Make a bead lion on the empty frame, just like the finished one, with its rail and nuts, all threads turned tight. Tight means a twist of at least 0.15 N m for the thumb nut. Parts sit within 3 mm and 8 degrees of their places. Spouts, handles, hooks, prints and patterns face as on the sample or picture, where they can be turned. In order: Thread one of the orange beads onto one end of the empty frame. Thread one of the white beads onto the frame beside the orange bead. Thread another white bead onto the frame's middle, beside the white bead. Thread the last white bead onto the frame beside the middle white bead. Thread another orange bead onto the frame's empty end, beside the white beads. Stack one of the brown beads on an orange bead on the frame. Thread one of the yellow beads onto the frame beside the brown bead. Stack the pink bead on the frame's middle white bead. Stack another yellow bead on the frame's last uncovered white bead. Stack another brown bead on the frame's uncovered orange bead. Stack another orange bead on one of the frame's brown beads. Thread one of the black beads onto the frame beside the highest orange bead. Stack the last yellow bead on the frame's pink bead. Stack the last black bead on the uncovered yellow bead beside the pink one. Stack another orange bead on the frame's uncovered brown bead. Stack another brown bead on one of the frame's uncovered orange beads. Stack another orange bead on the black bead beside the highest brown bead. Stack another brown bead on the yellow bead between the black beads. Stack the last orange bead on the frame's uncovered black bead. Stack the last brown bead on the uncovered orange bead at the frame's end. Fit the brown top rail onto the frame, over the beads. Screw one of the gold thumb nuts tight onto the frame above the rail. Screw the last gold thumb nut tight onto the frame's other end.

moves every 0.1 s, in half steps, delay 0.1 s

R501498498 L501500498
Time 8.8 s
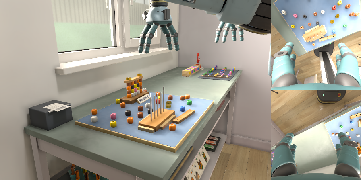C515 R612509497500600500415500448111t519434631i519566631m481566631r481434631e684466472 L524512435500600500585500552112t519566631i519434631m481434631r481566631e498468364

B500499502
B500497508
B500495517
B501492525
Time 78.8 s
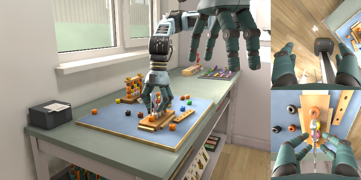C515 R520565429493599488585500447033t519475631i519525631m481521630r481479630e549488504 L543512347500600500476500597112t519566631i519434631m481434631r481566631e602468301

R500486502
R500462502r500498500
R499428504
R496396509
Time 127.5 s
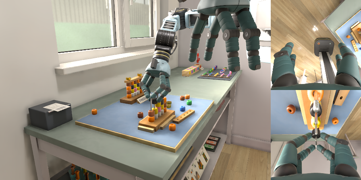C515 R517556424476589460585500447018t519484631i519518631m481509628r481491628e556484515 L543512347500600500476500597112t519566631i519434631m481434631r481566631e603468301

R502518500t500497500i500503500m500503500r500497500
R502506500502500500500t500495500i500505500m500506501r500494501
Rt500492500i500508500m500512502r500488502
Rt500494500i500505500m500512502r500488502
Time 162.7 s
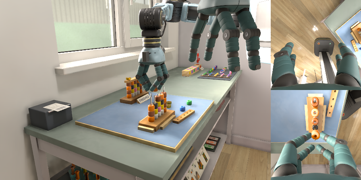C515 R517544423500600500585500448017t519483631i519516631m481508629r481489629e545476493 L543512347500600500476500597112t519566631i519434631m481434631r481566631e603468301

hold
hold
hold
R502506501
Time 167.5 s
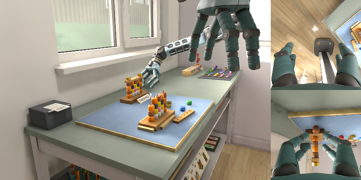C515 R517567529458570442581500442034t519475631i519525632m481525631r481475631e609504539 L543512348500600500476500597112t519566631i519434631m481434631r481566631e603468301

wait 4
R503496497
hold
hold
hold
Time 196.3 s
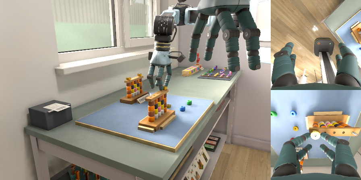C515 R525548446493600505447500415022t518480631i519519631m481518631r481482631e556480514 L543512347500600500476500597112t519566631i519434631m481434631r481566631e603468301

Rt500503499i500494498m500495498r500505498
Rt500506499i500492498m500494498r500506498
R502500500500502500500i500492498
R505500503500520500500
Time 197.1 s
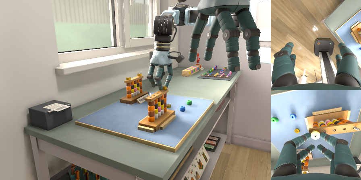C515 R526548447494600506430500429020t518481631i519518631m481511629r481489629e556480514 L543512347500600500477500597112t519566631i519434631m481434631r481566631e602468301

R520498507500634500500e497498495
R521498503500636500500e497498495
R522500499500638500500e497500497
R521500495500638500500e500500500
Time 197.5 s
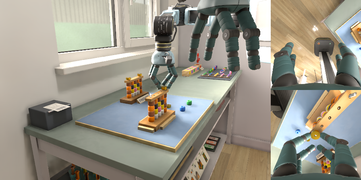C515 R529548448500600509400500497020t518481631i519518631m481510628r481490629e555480514 L543512347500600500477500597112t519566631i519434631m481434631r481566631e602468301

R520500491500638500500e500498500
R517498485500636500500
R515498484500636500500
R510500481500638500500
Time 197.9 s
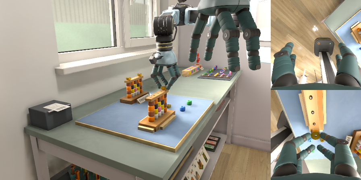C515 R533548447506600506429500570020t518481631i519518631m481510628r481490629e556480514 L543512347500600500476500597112t519566631i519434631m481434631r481566631e603468301

R505500480500638500500
R501500481500638500500e500496498
R499500480500636500500
R495498481500636500500
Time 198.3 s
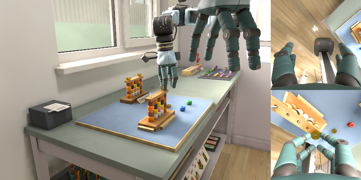C515 R534549443509600499512500599020t518481631i519518631m481510628r481490629e556480514 L543512347500600500476500597112t519566631i519434631m481434631r481566631e603468301

R492500483500636500500
R488500486500638500500
R485500489500638500500e500494498
R484500492500638500500e500492498
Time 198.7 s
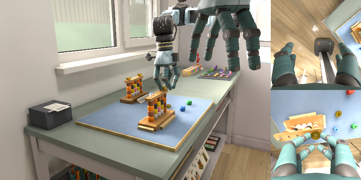C515 R532549440505600493580500560020t518481631i519518631m481510628r481490629e556480514 L543512347500600500476500597112t519566631i519434631m481434631r481566631e603468301

R483500496500636500500e500492498
R482500500500636500500e500496500
R483500504498636500500e500498498
R483500508500638500500e500496500
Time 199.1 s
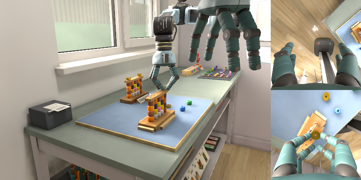C515 R529549439500600491600500495020t518481631i519518631m481510628r481490629e556479514 L543512347500600500476500597112t519566631i519434631m481434631r481566631e603468301

R484500512500638500500e500494500
R487500516500638500500
R490498519500634500500
R494498518500616500500
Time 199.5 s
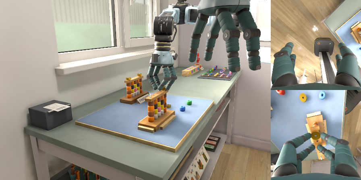C515 R525549441493600495557500418020t518481630i519518631m481510628r481490629e556478514 L543512347500600500476500597112t519566631i519434631m481434631r481566631e603468301

R498500515500590500500t500504499i500493498
R501500506500538502500t500501500i500497499
R503500497500484502500t500499500i500501500m500501500r500499500
R506498490500430500500t500497500i500503500m500503500r500497500e500494500
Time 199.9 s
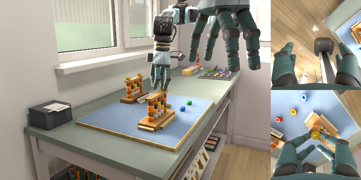C515 R525549443491600499515500401021t518481631i519519631m481510628r481490629e556478514 L543512347500600500477500597112t519566631i519434631m481434631r481566631e603468301

R509498485500394500500t500495500i500505500m500505500r500494500
R513496484500372500500t500493500i500506500m500511502r500488502
R515494486500366500500t500496500m500511502r500488502
R518492489500364500500m500510502r500490502
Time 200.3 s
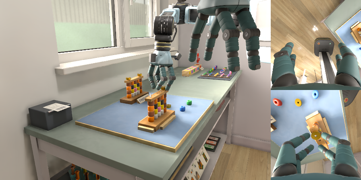C515 R526548440494600494569500427032t518475631i519524631m481517629r481483629e556478514 L543512347500600500477500597112t519566631i519434631m481434631r481566631e603468301

R519492493500364500500e500500500
R521494495500362500500m500504501e500496500
R522496499500362500500r500498500
R521498503500362500500
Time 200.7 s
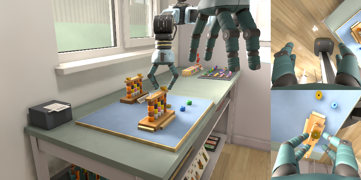C515 R529547439499600491599500489034t518475631i519526631m481524630r481476631e556478514 L543512347500600500476500597112t519566631i519434631m481434631r481566631e603468301

R520498507500364500500
R517498512500364500500
R516500515498364500500e497504497
R513500517500362500500e498500499
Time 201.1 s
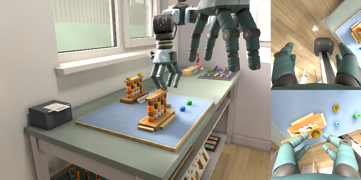C515 R532547440506600494577500564034t518475631i519526631m481525631r481475631e556479514 L543512347500600500476500597112t519566631i519434631m481434631r481566631e603468301

R511500518500362500500e497498497
R507500519500362500500e497500497
R501498520500364500500e497500495
R497498519500364500500e497500497
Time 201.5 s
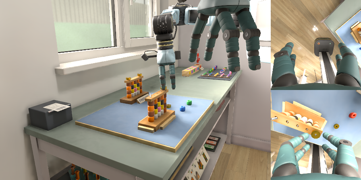C515 R534547443509600500506500600034t518475631i519526631m481525631r481475631e556479514 L543512347500600500476500597112t519566631i519434631m481434631r481566631e603468301

R492498518500364500500e497500497
R490500517500362500500e497502497
R487500514500362500500e497500497
R486500512500362500500e500498500
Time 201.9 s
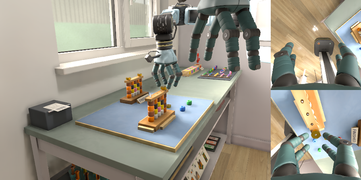C515 R532547447506600507425500566034t518475631i519526631m481525631r481475631e555479514 L543512347500600500477500597112t519566631i519434631m481434631r481566631e603468301

R483498508500364500500
R482500502500364500500
R481502499500364500500
R482504494500364502500
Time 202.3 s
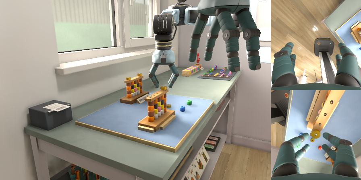C515 R529547448501600509400500502034t518475631i519526631m481525631r481475631e556479514 L543512347500600500476500597112t519566631i519434631m481434631r481566631e603468301

R484506492500366502500t501504500i500495500m500496500r500504500e500498502
R489504490500384500500t501509500m500491500r500509500
R492504492500406500500t500504500m500496500r500504500
R497502495500442500500t500504500i500495500m500496500r500504500
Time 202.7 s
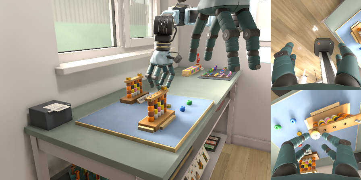C515 R526548447494600506432500426026t519480631i519522631m481521631r481479631e555480514 L543512347500600500477500597112t519566631i519434631m481434631r481566631e603468301

Rt500499500i500495500m500496500r500504500
Ri500498500m500499500r500501500
R502498500t500503499i500496498m500496499r500504499
Rt500506499i500493498m500494498r500506498
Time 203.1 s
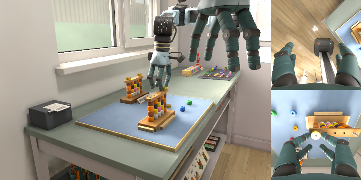C515 R525549446493600505447500415023t519480631i519519631m481518631r481482631e556480514 L543512347500600500476500597112t519566631i519434631m481434631r481566631e603468301

Ri500493498
R502498501500510500500t500505499i500492498m500495499r500505499
R505498503500530500500t500505499i500491498m500496499r500504499
R508498506500562500500
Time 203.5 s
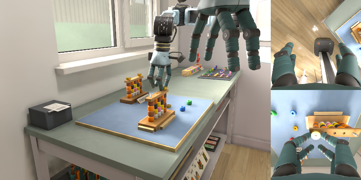C515 R525549446493600505446500416020t519482631i519519631m481512629r481488629e556480514 L543512347500600500477500597112t519566631i519434631m481434631r481566631e603468301

R513500509500594500500i500491497
R517500510500618500500t500506498
R520500507500632500500e497496495
R522500505500636500500
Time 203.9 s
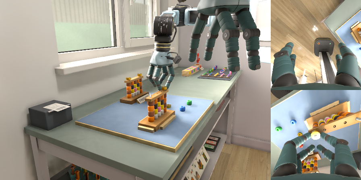C515 R527549448496600508414500449020t519482631i519518631m481510629r481490629e555480514 L543512347500600500476500597112t519566631i519434631m481434631r481566631e603468301

R523498501500638500500
R522498497500638500500
R521500493500638500500
R518500489500636500500e500496500
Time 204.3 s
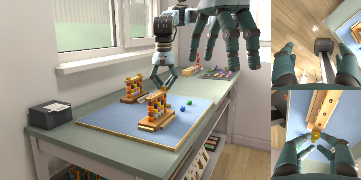C515 R531549448503600508407500536020t519482631i519518631m481510628r481490629e555481514 L543512347500600500477500597112t519566631i519434631m481434631r481566631e603468301

R515500486500636500500
R512498483500636500500
R510498481500638500500
R505500480500638500500
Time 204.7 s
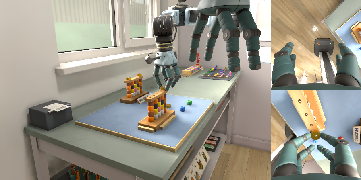C515 R533549446508600504452500588020t519482631i519518631m481510628r481490629e555480514 L543512347500600500476500597112t519566631i519434631m481434631r481566631e603468301

R501500479500638500500e500496500
R497500480500636500500
R494498483500636500500
R490498484500636500500
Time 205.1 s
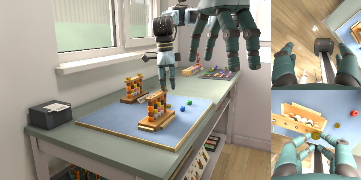C515 R533549442508600497540500592020t519482631i519518631m481510628r481490629e556480514 L543512347500600500476500597112t519566631i519434631m481434631r481566631e603468301

R486500487500638500500
R485500489500638500500e500492500
R482500494500638500500
R483498498500636500500
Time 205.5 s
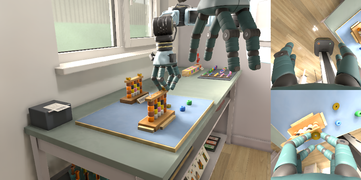C515 R531549439503600492594500534020t519482631i519518631m481510628r481490629e556479514 L543512347500600500477500597112t519566631i519434631m481434631r481566631e603468301

R482500502500636500500
R483500506500636500500
R484500510500638500500e500492500
R487500514500638500500
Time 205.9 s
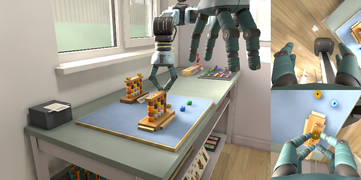C515 R527549439497600492590500456020t519482631i519518631m481510628r481490629e556479514 L543512347500600500476500597112t519566631i519434631m481434631r481566631e603468301

R489500515500638502500
R492500516500626502500
R496498516500606500500
R500498510500564500500t500503499i500496499
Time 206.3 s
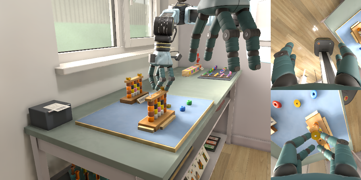C515 R525549442492600497533500406020t519482631i519518631m481510628r481490629e556479514 L543512347500600500477500597112t519566631i519434631m481434631r481566631e603468301

R502500501500510500500t500501500i500499500
R504500493500456500500t500498500i500502500m500502500r500498500
R507500488500410500500t500496500i500504500m500504500r500496500e500498500
R511498485500382500500t500492500i500507500m500511501r500489501e500496500
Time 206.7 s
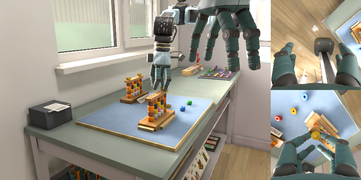C515 R525549442492600498524500403021t518481631i519519631m481510628r481490629e556479514 L543512347500600500476500597112t519566631i519434631m481434631r481566631e603468301

R513494484500368500500i500505500m500512502r500488502e500498500
R517492485498364500500t500496500m500511502r500489502e500502500
R520490491498364500500e503502503
R521490495500364500500i500501500m500504501r500496501e500502502
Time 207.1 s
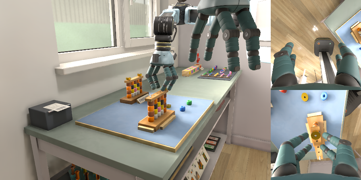C515 R527548440496600492587500452034t518474631i519525631m481522630r481478630e556479514 L543512347500600500476500597112t519566631i519434631m481434631r481566631e603468301

R520494499500364502500e500500500
R521496501500362500500
R520498505500362500500m500501500r500499500
R521498509500362500500
